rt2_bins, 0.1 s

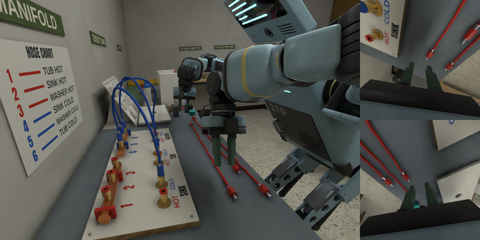R 468 -336 108, 4 -33 -94, 98 -18 11, 25. L 463 219 107, 9 34 -94, -98 -14 -14, 31. Base. Camera 649 643 380, -15 -94 -32, -98 18 -4

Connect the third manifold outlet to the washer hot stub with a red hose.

0 121 127 120 117 135 132 197 125 129 120 139 134 122 183 128 128 128
